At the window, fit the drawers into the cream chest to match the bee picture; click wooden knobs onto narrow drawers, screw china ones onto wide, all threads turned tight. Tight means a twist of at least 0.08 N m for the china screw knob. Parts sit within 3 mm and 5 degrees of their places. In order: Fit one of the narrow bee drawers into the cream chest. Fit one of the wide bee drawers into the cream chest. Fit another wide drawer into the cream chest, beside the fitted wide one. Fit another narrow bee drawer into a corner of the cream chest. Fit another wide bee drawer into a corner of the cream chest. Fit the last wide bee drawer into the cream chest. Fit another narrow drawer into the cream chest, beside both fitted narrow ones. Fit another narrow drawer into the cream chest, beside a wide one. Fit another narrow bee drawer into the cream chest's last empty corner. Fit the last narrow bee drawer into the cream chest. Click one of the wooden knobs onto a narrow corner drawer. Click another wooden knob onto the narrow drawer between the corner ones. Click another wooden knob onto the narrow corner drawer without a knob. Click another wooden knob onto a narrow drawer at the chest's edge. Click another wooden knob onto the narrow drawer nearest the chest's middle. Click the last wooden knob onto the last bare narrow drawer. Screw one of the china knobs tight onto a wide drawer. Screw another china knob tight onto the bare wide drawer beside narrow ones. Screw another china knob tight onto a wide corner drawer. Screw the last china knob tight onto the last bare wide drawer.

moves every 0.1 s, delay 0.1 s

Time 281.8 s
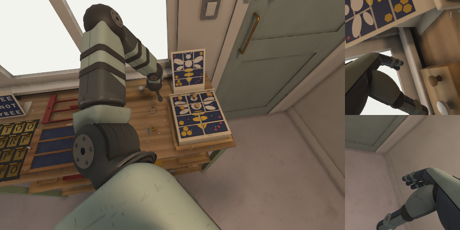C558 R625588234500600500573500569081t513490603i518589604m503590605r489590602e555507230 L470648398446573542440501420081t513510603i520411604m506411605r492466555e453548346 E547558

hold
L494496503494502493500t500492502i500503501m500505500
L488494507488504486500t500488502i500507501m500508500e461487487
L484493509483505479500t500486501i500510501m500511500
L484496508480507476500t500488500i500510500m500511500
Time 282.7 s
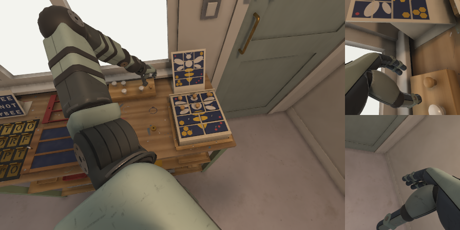C558 R625588234500600500573500569081t513490603i518589604m503590605r489590602e556507230 L465648403487598513430500429049t513490605i519428606m505429605r492466555e431548339 E547558

L499506499492502492500t500497500i500504500m500505500
Lt500497500i500504500m500504500
Lt500500499m500501500
Lt500494499i500506499m500504499
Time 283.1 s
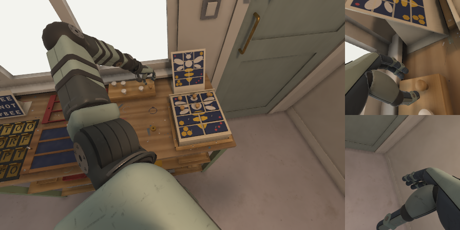C558 R625588233500600500573500569081t513490603i518589604m503590605r489590602e556507229 L465652403500600499427500432036t513485605i519436606m505438605r492466555e428555339 E547558

L500501498t500499500i500501500m500501500
L501510497t500497500i500502500m500502500
L501519497501500500500t500500501i500499500m500499500e497518502
L501521497m500499500e497520502
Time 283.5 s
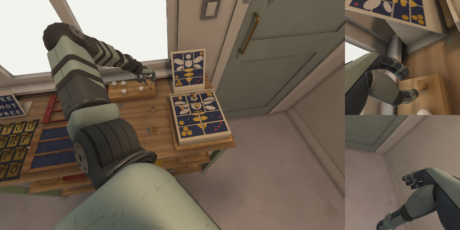C558 R625588234500600500573500569081t513490603i518589604m503590605r489590602e556507230 L465653403500600500427500432030t513483604i519440606m505440605r492466555e428556340 E547558

L500517498e499518503
L500509498
hold
hold
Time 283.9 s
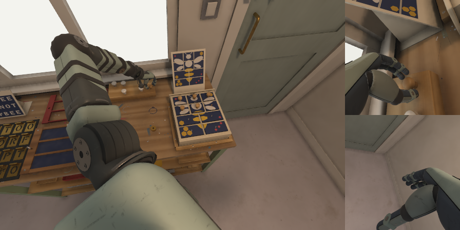C558 R625588233500600500573500569081t513490603i518589604m503590605r489590602e556507230 L465661402500600500427500432030t513482605i519439605m505439605r492466555e427563340 E547558

hold
Lt500496499i500502500m500502500
Lt500493499i500505500m500505500
hold
Lt500496500i500505500m500505500
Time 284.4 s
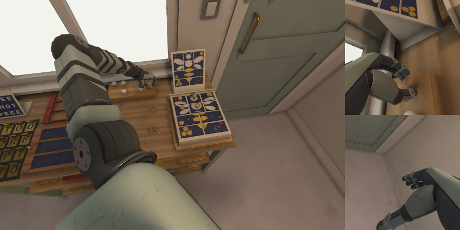C558 R625588234500600500573500569081t513490603i518589604m503590605r489590602e556507230 L465661402500600500427500432023t513478604i519442605m505442605r492466555e427563340 E547558

Lt500497500i500505500m500505500
Lt500496499i500503499m500503499
Lt502481493i499508497m500508496r500500498
Lt504470486i498513494m499513493
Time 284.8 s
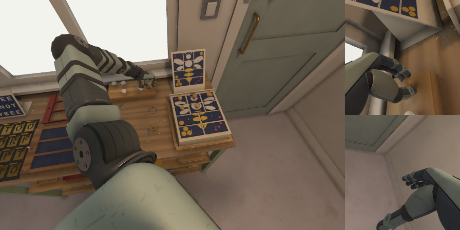C558 R625588234500600500573500569081t513490603i518589604m503590605r489590602e556507230 L465661402500600500427500432017t513476604i520447605m505445605r492466555e427563340 E547558

Lt503473488i498512496r500500497
Lt502477491i499511497
Lt501483494i499508498m501511496r500500498
Lt500484495i499507498r500500498
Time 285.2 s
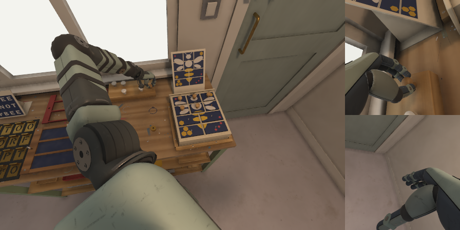C558 R625588234500600500573500569081t513490603i518589604m503590605r489590602e556507230 L465661402500600500427500432013t514473603i520449605m504445605r492466552e427563340 E547558

Lt500486495i499505498m501509497r500500498
L500497498t500489496i499504498m500508497r500500498
L500484499t500490497i499503499r500499498
L501469498t500491497i499503499m500507497r500499498
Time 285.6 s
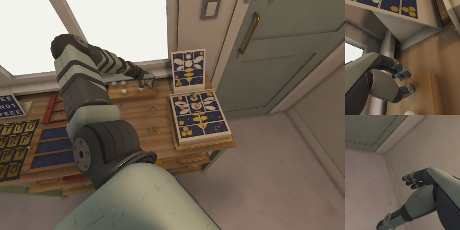C558 R625588233500600500573500569081t513490603i518589604m503590605r489590602e556507230 L465660402500600500427500432014t513473604i520449604m505445605r492466550e427562340 E547558

L507456496t500489497m500508497r500499498
L514453492e513457494
L529466485t500487496i499504499r500499499
L544484479
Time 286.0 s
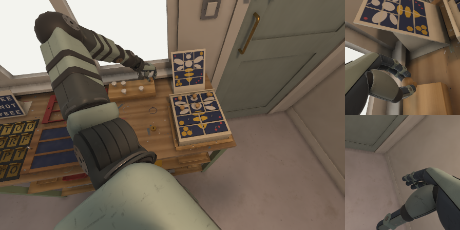C558 R625588233500600500573500569081t513490603i518589604m503590605r489590602e556507230 L470643400500600501427501432014t513474604i520448605m505445605r492465548e429549338 E547558

L553497475i499505499m500509497r500499499
L554500475t501485495m500510496
L554500474t501483494i499506498m500511496
L553499474
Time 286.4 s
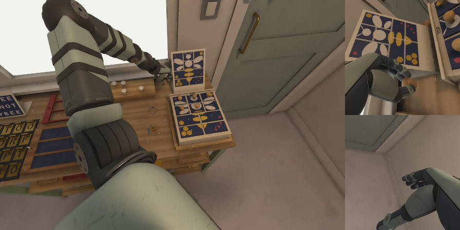C558 R625588234500600500573500569081t513490603i518589604m503590605r489590602e555507230 L491642390500600500427500432014t513474604i520449605m505445605r492464547e437542339 E547558

L554499474t501484494
L554499474t501486495i499504498m499509496
L554500474t501485495i499505498m499510496
L554500475t501487496i499504499m500509496
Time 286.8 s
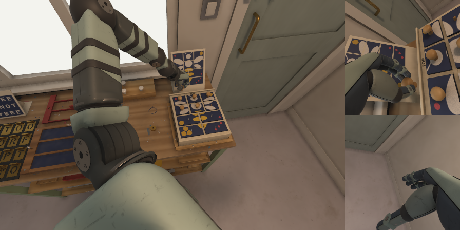C558 R625588234500600500573500569081t513490603i518589604m503590605r489590602e555507230 L513642380500600500427500432014t513473604i520449604m505445605r492464546e452540342 E547558

L554499475t501490497i499503499m500508497
L554499475
L552499475t500489497e547503495
L549501476
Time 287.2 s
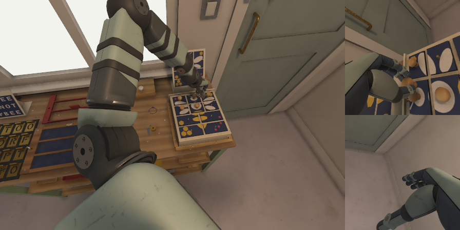C558 R625588233500600500573500569081t513490603i518589604m503590605r489590602e555507230 L537642369500600500427500432014t513474604i519448604m505445605r492464546e476539341 E547558

L537508482
L524514488
L510510494
L502503498
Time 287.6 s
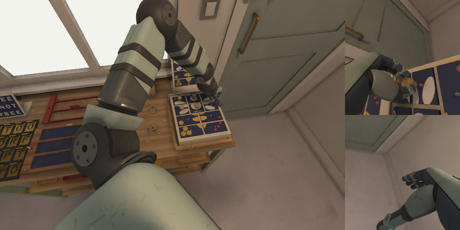C558 R625589233500600500573500569081t513490603i518589604m503590605r489590602e554507230 L549646363499600500427499432014t513474604i519448604m505445605r492464546e486542340 E547558

L499499500
hold
hold
hold
hold
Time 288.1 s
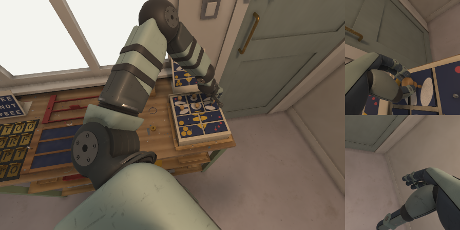C558 R625588233500600500573500569081t513490603i518589604m503590605r489590602e555507230 L549646363500600500427500432014t513474604i519448604m505445605r492464546e488543340 E547558

L499500501
hold
hold
hold
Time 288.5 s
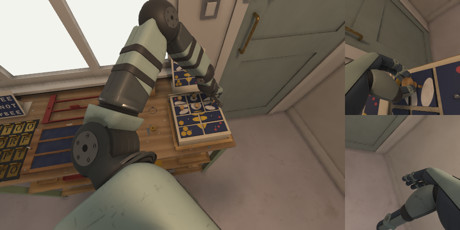C558 R625588233500600500573500569081t513490603i518589604m503590605r489590602e555507230 L549647364500600500427500432014t513474604i519448604m505445605r492464546e488543340 E547558

L499500498
L500502497501500501500
L500504496
L500504497501501501500
L499504498
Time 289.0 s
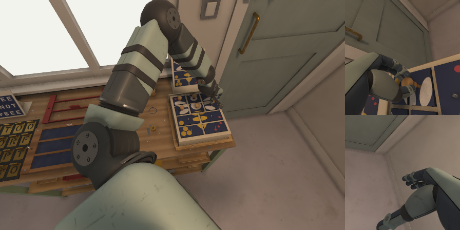C558 R625588233500600500573500569081t513490603i518589604m503590605r489590602e555507230 L549648363499600501427500432014t513474604i519448604m505445605r492464546e489544339 E547558

L499503499
L499503499
L499504499t499489496i500502499
L499504499
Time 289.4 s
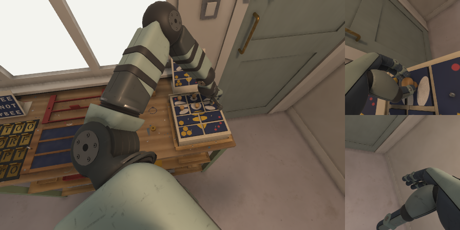C558 R625588233500600500573500569081t513490603i518589604m503590605r489590602e555507230 L549649363498600501426499432014t513474604i519448604m505445605r492464546e489545340 E547558

L499504499
L500504499t500487496i499503500m500509496
L500503499t500485495i499505499m500511495
L499503499t500484494
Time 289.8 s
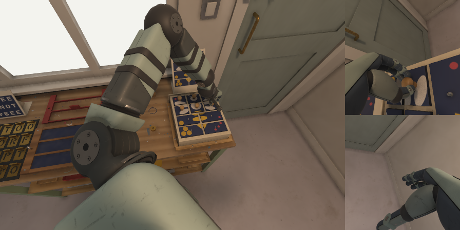C558 R625588233500600500573500569081t513490603i518589604m503590605r489590602e555507230 L549651363498600501426499432014t512474604i520448604m505445605r492464546e490546340 E547558

L499504500t500482493i499506498m500512495
L499504500t501480492i499506498
L499505499t501479492i499507498m500513495
L498506499
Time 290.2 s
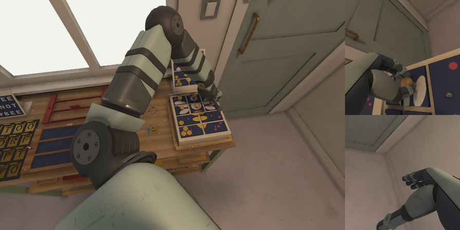C558 R625588234500600500573500569081t513490603i518589604m503590605r489590602e555507230 L549652363499600501426500432013t512473603i520449604m505445605r492464546e491547340 E547558

L498506500t501480492i499506498
L498505500500500501500t501481493m500512495
Lt501482493i499504498
Lt501483494i499504499
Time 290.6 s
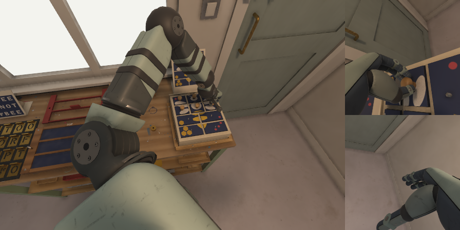C558 R625589234500600500573500569081t513490603i518589604m503590605r489590602e555507231 L550652363499600502426500432013t512473603i520450604m505445604r492464546e491547341 E547558

Li499503499m500511496
Lt500491497i500502499m500505498
L498502499t500499500i501500500m500500501
Lt500501500i500499500m500499500
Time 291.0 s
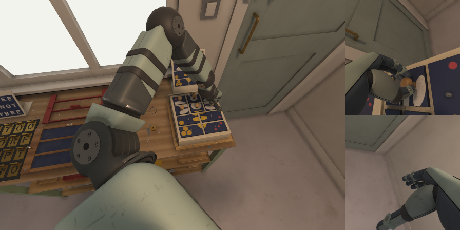C558 R625589234500600500573500569081t513490603i518589604m503590605r489590602e555507231 L549652363498600502426500432014t512474604i520450604m505446604r492464546e491547340 E547558

L499501500
Li499499500m500499500
L498498499t500501500i500498500m500499500
L496490500t500504500i500494500m500495500
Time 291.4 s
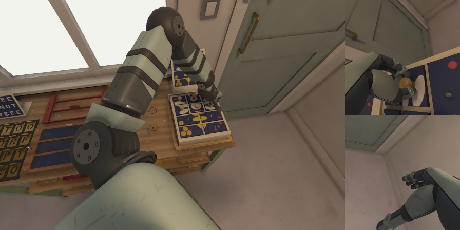C558 R625588233500600500573500569081t513490603i518589604m503590605r489590602e555507230 L549653363498600501426499432017t513476604i520448604m505444605r492464546e491547340 E547558

L494478502t500510500i500488500m500492500r500501504
L482475506i500487500m500492500r500502506
L464486511t500506501i500492501m501496501r500502506
L450496516i500498501r500501505e455496511
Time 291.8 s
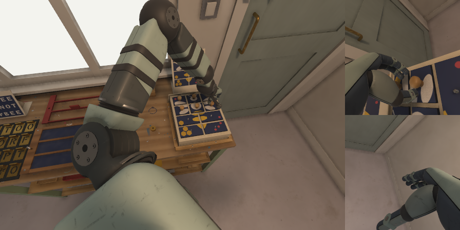C558 R625588233500600500573500569081t513490603i518589604m503590605r489590602e554507230 L546646364498600502426500432034t513484604i520437604m505436605r492465550e486542340 E547558

L446500518499499499500
L446500518i500502500r500500502
L447500518i500501500
L448499517
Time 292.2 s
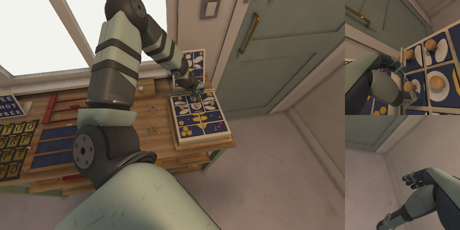C558 R625588233500600500573500569081t513490603i518589604m503590605r489590602e555507230 L525646371499600501427500432038t512486605i520435605m506435606r492466555e467541343 E547558

L448499517
L447499517
L447500517499500500500e459505492
L447500517e463505491
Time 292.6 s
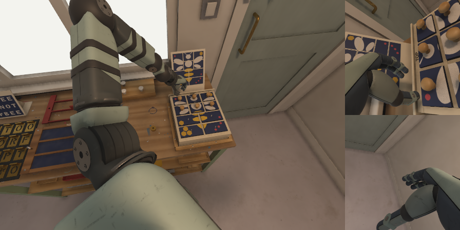C558 R625589234500600500573500569081t513490603i518589604m503590605r489590602e555507230 L504646379499600501427500432038t512486605i520436605m506435606r492466555e448541342 E547558

L447499517e469504491
L448498517e477501491
L448499517e488499494
L448499517500499500500e498498498
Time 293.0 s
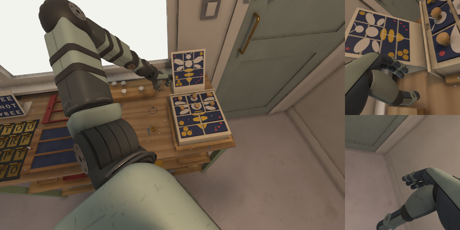C558 R625588234500600500573500569081t513490603i518589604m503590605r489590602e556507230 L483646387499600500427500432038t512486605i520436605m506435606r492466555e435543338 E547558

L448498517e499501500
L449500516e494508501
L450502516499500500500e493514503
L461508512e493518504
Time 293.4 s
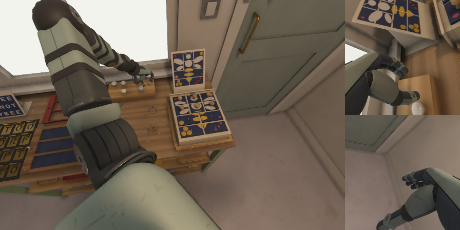C558 R625588234500600500573500569081t513490603i518589604m503590605r489590602e555507230 L461646395500600500427500431038t512486605i520436605m506435606r492466555e432543338 E547558

L478516506e494521505
L493517501
L499509499
hold
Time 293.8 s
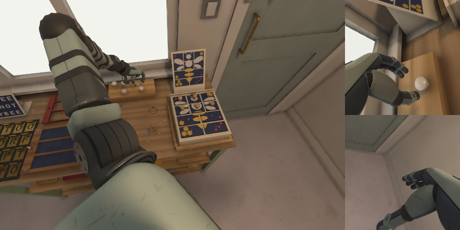C558 R625588234500600500573500569081t513490603i518589604m503590605r489590602e556507230 L450652399500600499427499431038t512486605i520436605m506435606r492466555e430550339 E547558

hold
L500499498
hold
hold
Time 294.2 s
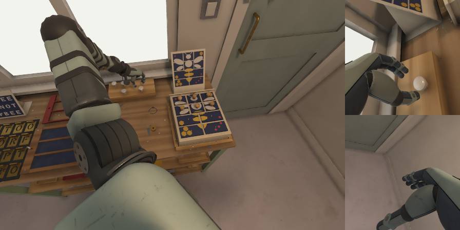C558 R625588233500600500573500569081t513490603i518589604m503590605r489590602e556507230 L450652399500600499427499431038t512486605i520436605m506435606r492466555e430551339 E547558

L501499498
hold
hold
hold
